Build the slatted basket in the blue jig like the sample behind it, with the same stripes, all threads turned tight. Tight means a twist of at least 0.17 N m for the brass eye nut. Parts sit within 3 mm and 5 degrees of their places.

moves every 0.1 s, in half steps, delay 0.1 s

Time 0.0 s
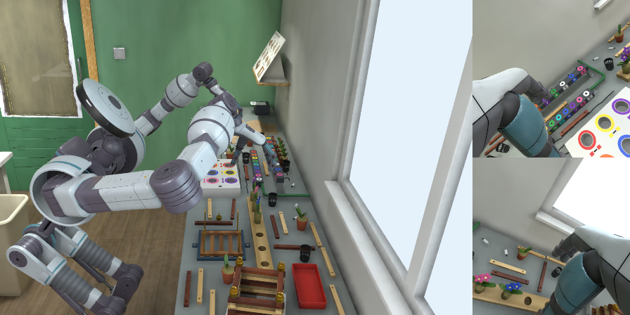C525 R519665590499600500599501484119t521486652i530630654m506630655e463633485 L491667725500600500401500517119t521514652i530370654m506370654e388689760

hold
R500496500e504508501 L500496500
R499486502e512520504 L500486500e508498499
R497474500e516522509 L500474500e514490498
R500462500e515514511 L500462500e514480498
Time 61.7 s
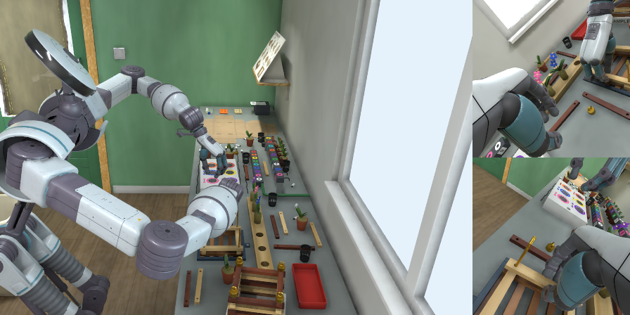C525 R492731584498600501499499600011t521541653i534572655m509573654e457661453 L481699638500600500409500541027t521466653i534418655m509419655e378623730

Ri500501500 L560494445500526500500
Rt500500499i500501500m500501500 L566492437500530500500
R500498500t500498500i500502500m500502500 L567492435500530500500e592466456
R499478502t500494500i500507500m500507500 L566492434498530499500e591470450
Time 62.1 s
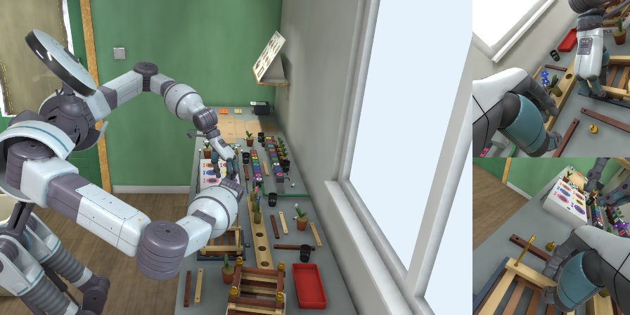C525 R492731584498600501499499600015t521539653i534574655m509575654e457660453 L494698626500600501419500559027t521466653i534418655m509419655e395618724

R498452499500498500500i500507500 L564492436498530499500
R492426477500486500500t500497500 L566490437498528499500
R479424447500470500500 L564496436500528500500
R475426422500456500500e478468452 L566492434500530500500
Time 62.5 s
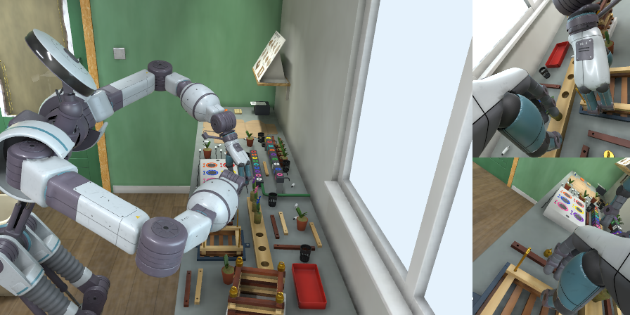C525 R491720581499600501492499600026t521534653i534581655m509581654e457657451 L509696613500600500434500575027t521466653i534418655m509419655e415613713

R468438408500446500500e475472452 L566492434498530499500
R468446402499444502500e475482457 L567496435498530499500
R465454402499442502500e475484459 L566500437500530497500
R464464400499440502500e476484465 L566502437500530497500
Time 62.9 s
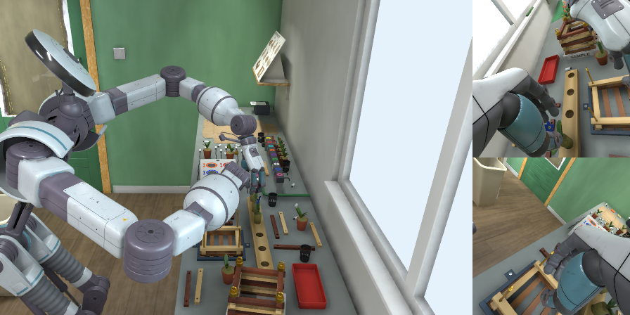C525 R484707561500600501455499589027t521534653i534581655m509581654e451651440 L523695599500600500452500588027t521466653i534418655m509419655e432616700

R464474397499440502500e476486468 L566504437500528500500
R462492396496438502500e477492471 L564514436500528500500
R462512396496438502500e477498471 L560530438501528498500
R465522395496438502500e476500472 L561536440500526497500
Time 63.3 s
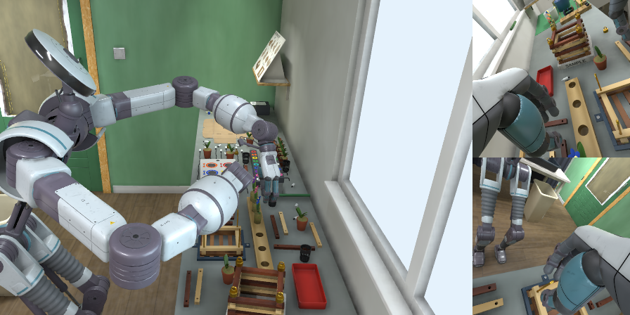C525 R477703540500600501421499561027t521534653i534581655m509581654e445649432 L537697586500600500473500596027t521466653i534418655m509419655e447623684

R462526396496438502500e472500470 L560542442498526499500
R462524396497438500500e468498466 L560542442500526500500
R462526396496440502500e468500469 L557544443501526498500
R471520412496450502500e471496472 L548534451501522498500
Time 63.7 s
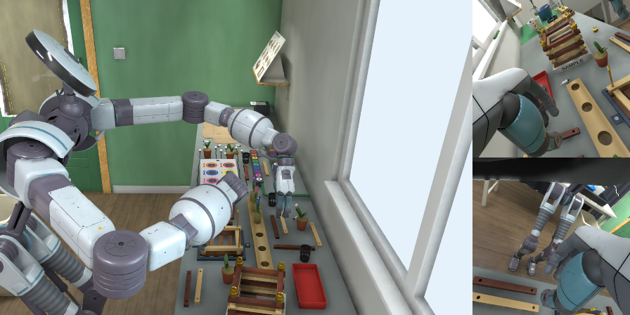C525 R469708518500600501402500520027t521534653i534581655m509581654e439649425 L550706573499600500492500600027t521466653i534418655m509419655e459634663

R476516435497462500500 L536526464501516498500
R484508464497476500500 L520516483
R494504488 L508506496501502498500
hold
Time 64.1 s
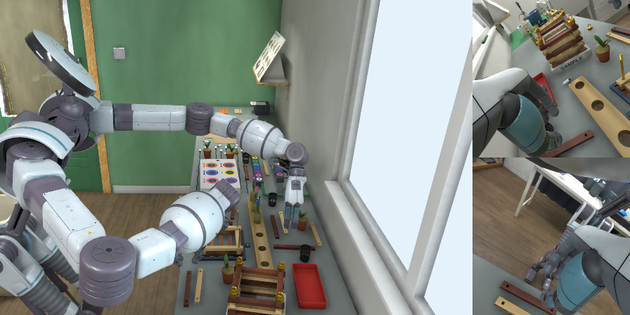C525 R465711505500600501400500496027t521534653i534581655m509581654e433648419 L557710567500600500502500600027t521466653i534418655m509419655e465641645

hold
hold
hold
R500500497
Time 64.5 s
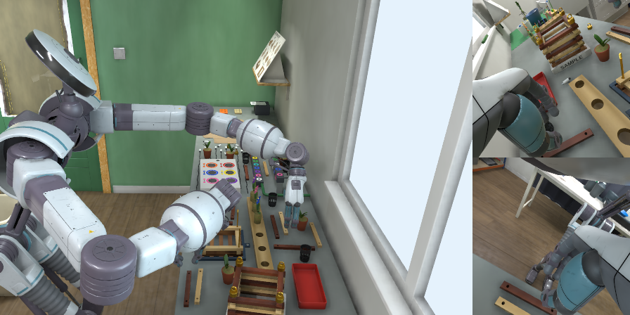C525 R465711506500600500400500496027t521534653i534581655m509581654e434648420 L557710567500600500502500600027t521466653i534418655m509419655e465641645

R500500497 L500498500
hold
hold
hold
L501550498
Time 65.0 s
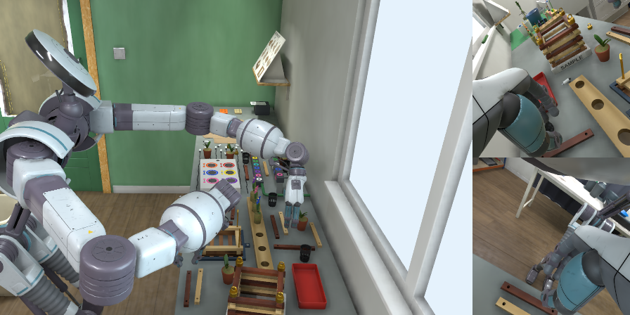C525 R465711505500600500400500496027t521534653i534581655m509581654e433648420 L557710567500600501502499600027t521466653i534418655m509419655e465640645

L501600498501502498500e496552482
L498630499e496566475
L503614500498500499500e497560473
L500582500
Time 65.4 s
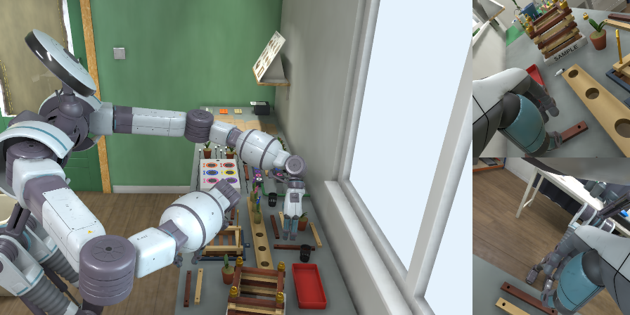C525 R465711505500600500400500496027t521534653i534581655m509581654e433648420 L557727567501600501503499600027t521466653i534418655m509419655e465649641

L499542502
L499512502
hold
hold
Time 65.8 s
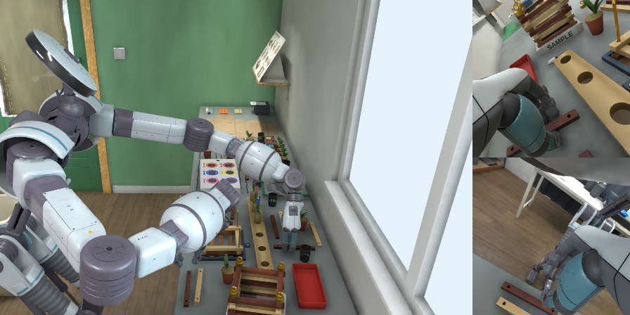C525 R465711505500600500400500496027t521534653i534581655m509581654e433648420 L557738567501600500503500600027t521465653i534418655m509419655e465656638

hold
Lt501498501i500503500m500502500
L502502501t500495500i500506500m500505500
Li500506500
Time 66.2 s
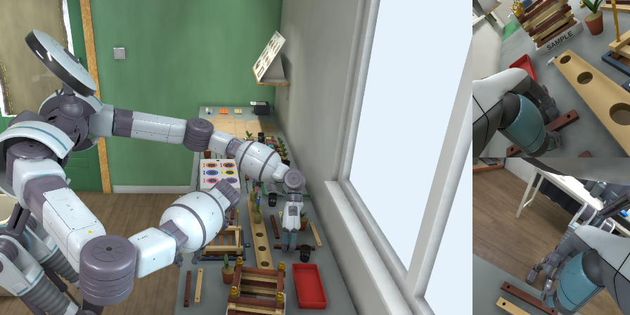C525 R465711505500600500400500496027t521534653i534581655m509581654e433648420 L557738567501600500503500600026t521466653i534419655m509419655e465656638

L501504498t500494500i500506500m500505500
Lt500495500i500506500m500505500
Lt500495500i500506500m500505500
Lt500498500i499502500m500505500
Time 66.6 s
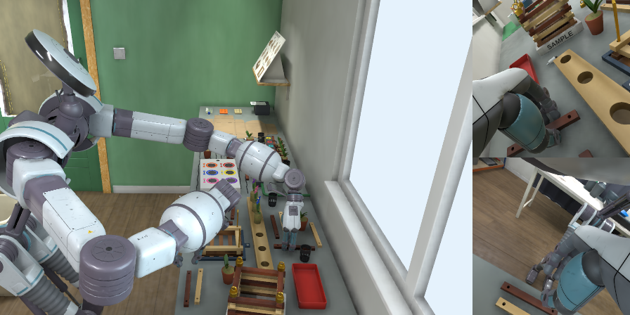C525 R465711505500600500400500496027t521534653i534581655m509581654e433648420 L558738567501600501503499600015t522461654i534426655m509425655e465656638

Lt500493498i499503499m500502499
Lt501484495i498507497m500505497
Lt502476492i498511496m499508495
Lt503475491i498512495m499510495
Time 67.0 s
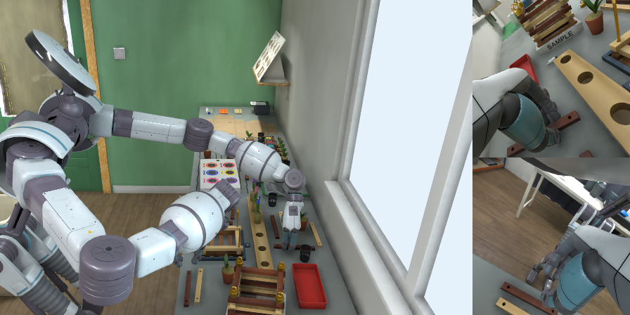C525 R465711505500600500400500496027t521534653i534581655m509581654e433648420 L558738567501600501503499600012t521460654i534429655m509428655e465656638

L500498500i498513495m499511495
L498478499
L496450499500498500500
L488420499500488500500e498446550
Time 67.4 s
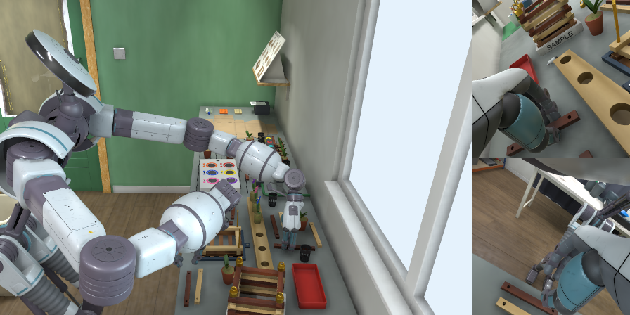C525 R465711505499600500400499496027t521534653i534581655m509581654e433649419 L557737567501600501503499600010t521459653i534429655m509428654e465655638

L478410499500478500500e491430573
L464420498500464500500e482424589
L451440496499454502500e474424593
L446448495497448500500e471410583
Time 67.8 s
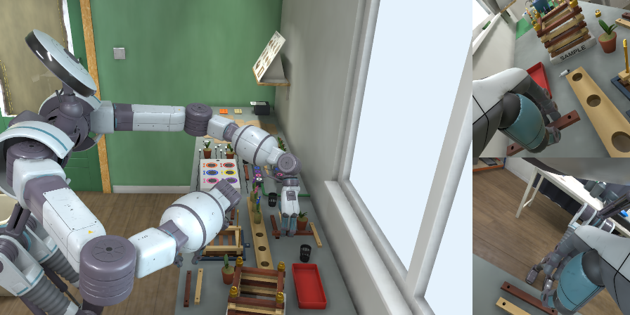C525 R465711505499600500400499496027t521534653i534581655m509581654e433648420 L553720566501600502487499599010t521459653i534429655m509428654e463642653

L446458495500448500500
L450466493500452500500
L453478493499456502500
L456486495497458500500e488392493
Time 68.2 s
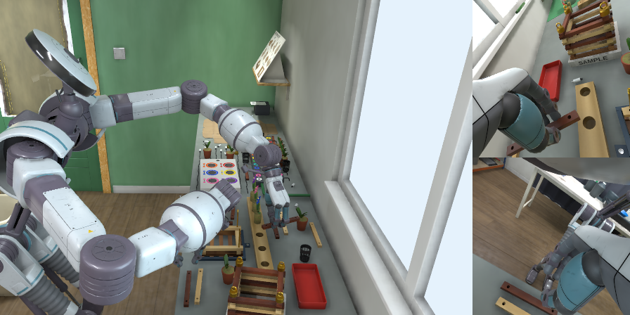C525 R465711505499600500400499496027t521534653i534581655m509581654e433648420 L542711565501600502451499587010t521459653i534429655m509428654e458621665

L460486498497460500500e485400487
L462486497499462502500e488438493
L461488496500462503500e490482510
L456488495502456501500e490518530
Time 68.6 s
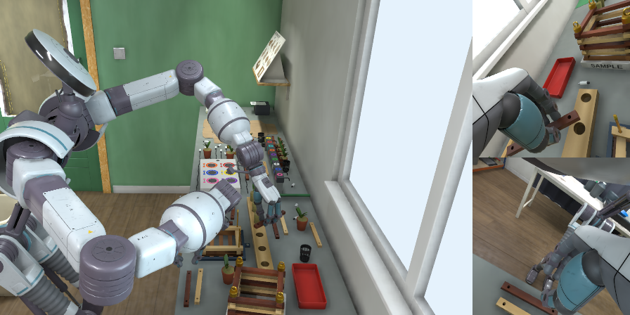C525 R465711505499600500400499496027t521534653i534581655m509581654e433648420 L533707564501600500428501569010t521459653i534429655m509428654e454602664

L454482496500452500500e493528530
L449480495500448500500e495512516
L448478494501444498500e502496494
L444484491501442498500e508490479
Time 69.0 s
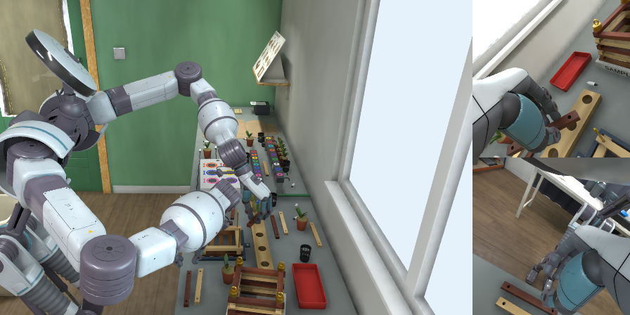C525 R466710505500600500400500496027t521534653i534581655m509581654e433648420 L523704563500600500409500541010t521459653i534429655m509428654e453605670

L447482491500446500500
L455484494502456501500
L465494497503466502500
L484496498502482501500
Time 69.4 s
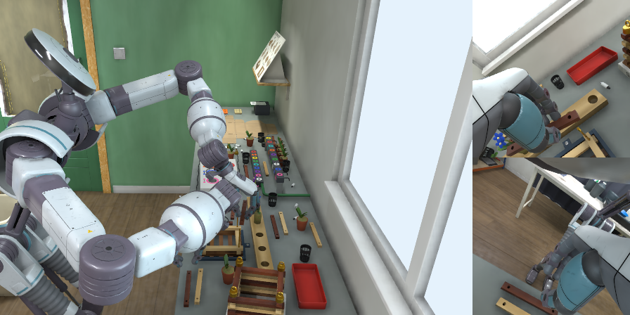C525 R465711505499600500400499496027t521534653i534581655m509581654e433648420 L512700561502600499400502504010t521459653i534429655m509428654e454603666

hold
L499502502
L499500502502500501500
L500502500
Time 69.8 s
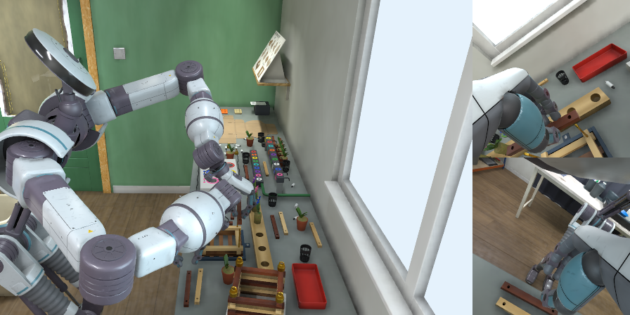C525 R465711505499600500400499496027t521534653i534581655m509581654e433648420 L510700561501600500400501496010t521459653i534429655m509428654e455603664

L502512501502496501500e504500491
L502522504500494500500e505504489
L502526504501496498500e507514490
L499528502e508520493
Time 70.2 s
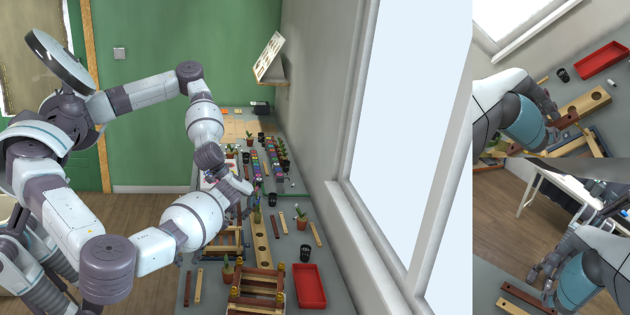C525 R465711505500600500400500496027t521534653i534581655m509581654e433648420 L510702562501600500400501493010t521459653i534429655m509428654e456603663

L500526500e506516495
L500522500e505512496
L500514500
hold
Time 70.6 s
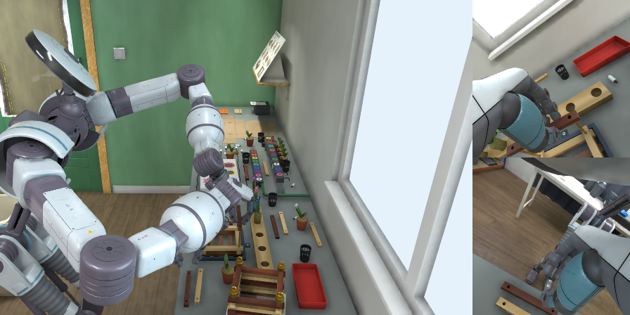C525 R465711505500600500400500496027t521534653i534581655m509581654e433648420 L510707562502600501400502493010t521459653i534429655m509428654e457606662

hold
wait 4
L499500502
hold
hold
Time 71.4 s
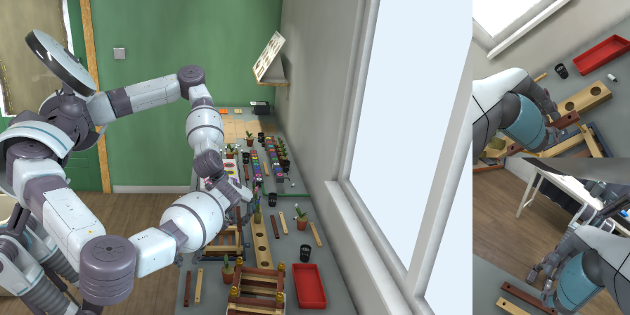C525 R465711505500600500400500496027t521534653i534581655m509581654e433648420 L510708562502600501400502493010t521459653i534429655m509428654e457607662

hold
R500550500 L500534500
R499600502 L500568500500498500500e514544488
R499626502 L502588501e516554485
R502616501e501542513 L503582500e516546485
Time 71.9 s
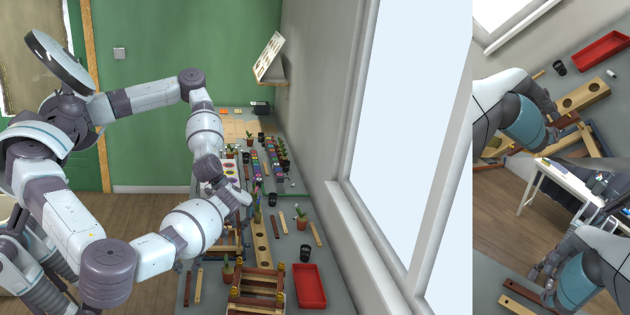C525 R465721505499600500400499496027t521534653i534581655m509581654e433653420 L510715562502600501400502492010t521459653i534429655m509428654e458612661

R500580500e500526507 L500556500
R498538499 L497526500
R494526498t500498501 L497510500
Rt500497502 L503504500
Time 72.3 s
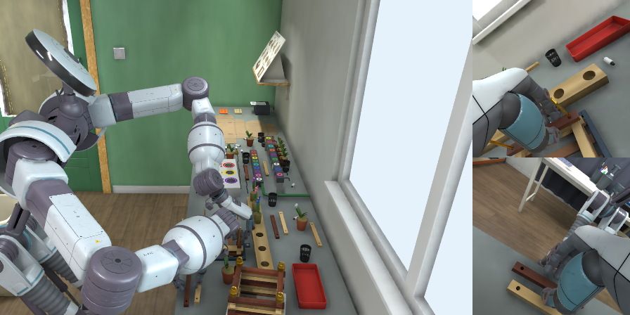C525 R466736506501600500400501496024t521537652i534581655m509581654e434658422 L510727562502600501400502492010t521459653i534429655m509428654e460619659

hold
Rt500500501
Rt500499500
hold
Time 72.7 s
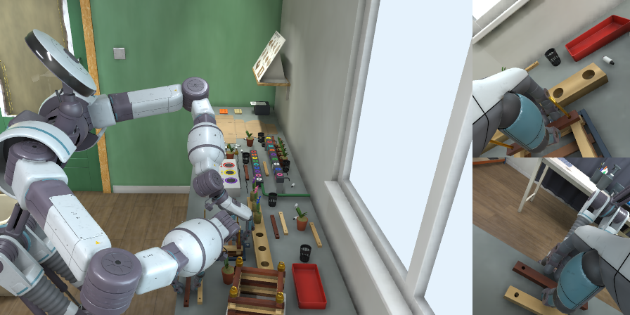C525 R465739505500600500400499496026t521536653i534582655m509581654e433660422 L510727562502600501400502492010t521459653i534429655m509428654e460619659

R503504500t500503500i500496500m500497500 Lt501486496i498508497m500507497
R503500500t500505500i500494500m500495500 Lt500498500i500501500m500501500
Ri500493499 Lt500501500i500499500m500499500
R500500500t500505500i500493499m500495500
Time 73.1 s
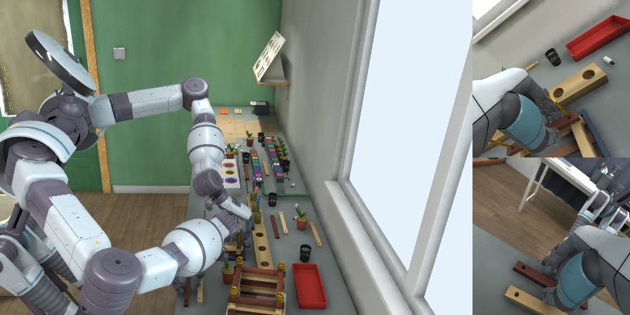C525 R465739505499600500400499496019t521538653i534578655m509578654e433660422 L510727562502600501400502492012t521460654i534428655m509427655e460619659

Rt500505500i500494500m500495500 Li500499500m500499500
Rt500505500m500495500 L500500500t500500499i500499500m500499500
Rt500501499i500501500m500498500 L500492500t500503500i500496500m500496500
Rt501509497i499497498m500497498 L500476500t500507500i500490500m500492500
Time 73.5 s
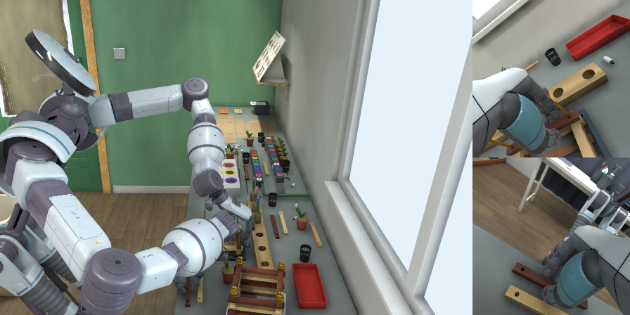C525 R465738505500600500400500496013t521539654i534573655m509573655e433659422 L510727562502600501400502492015t521461653i534426655m509425655e460619659

Rt502518494i498492497m499494496 L502456504t500506500i500492500
Rt503526491i498488496m499490495 L500436517t500502500i500496500m500497500e483456523
L497426535500502500500t500499500e472442542
Rt503523492 L497428555500504500500e464450560
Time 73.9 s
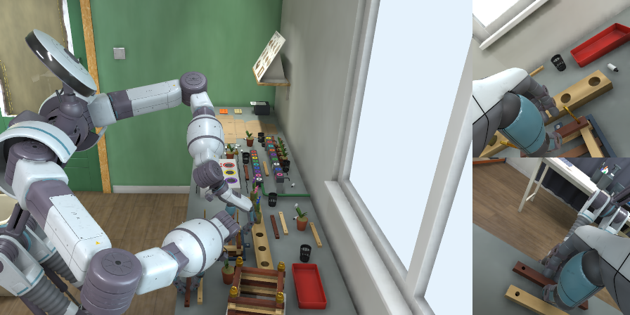C525 R465739505500600500400500496010t521542653i534572654m509573654e433660422 L510717565502600501400502492028t521467653i534418655m509418655e458614662

R499490502 L495442568e455460569
R500468503 L496452576499504502500e449468577
R502440507 L497464582e447480575
R505410521 L496480586499504502500e445490576
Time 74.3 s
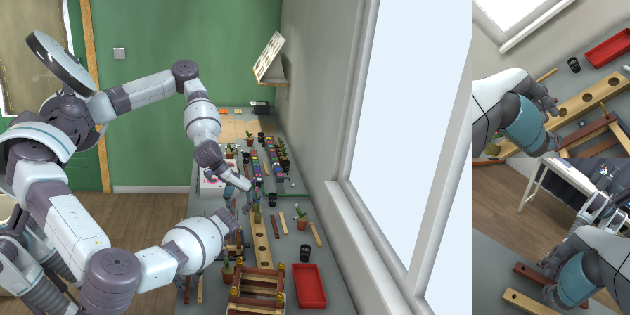C525 R465734506500600500400500496010t521542653i534572654m509573654e433659422 L509704579502600501400502495027t521466653i534419655m509419655e449605676

R507400542 L494502590500504503500e446504574
R512404568 L494510592502504501500e444512573
R520418591 L499510593500504500500e440512572
R520444609 L495518591499506502500e437526573
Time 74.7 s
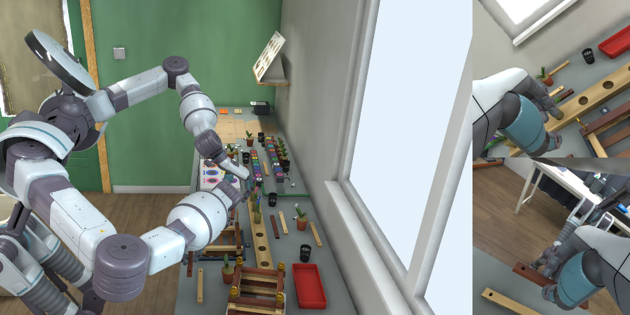C525 R467714516500600500400500496010t521542653i534572654m509573654e439652426 L507704599501600501400501498027t521466653i534419655m509419655e437604692

R524456617 L495514591e431544578
R523464618 L494516592500504500500
R521466620e566490600 L495514591500504500500
R520474621e560492604 L494516590500504500500
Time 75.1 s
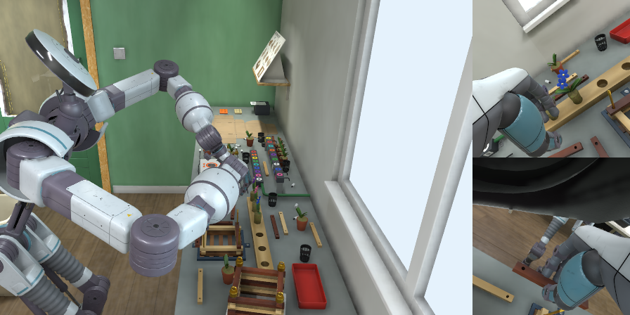C525 R472704541499600499400499496010t521542653i534572654m509573654e454650444 L506707618501600500400501502027t521466653i534419655m509419655e422612708

R520480611e551494597 L496512584500504500500e431540554
R515490588e537498579 L496512566
R512496558 L497510545499502502500
R507496525 L501500518
